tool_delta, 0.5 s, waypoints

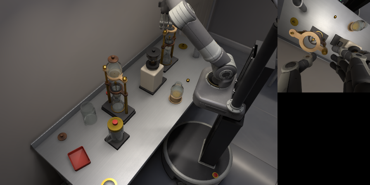R 198 868 1338, 0 100 0, -19 0 -98, 45, tips 0 -35 176, 30 33 178, 0 33 178, -30 33 178. Base. Camera 2064, 1 77 64, 100 -1 0

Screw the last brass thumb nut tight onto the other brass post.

R503501499500500500499t500500500i500500500m500500500r500500500 B404500499
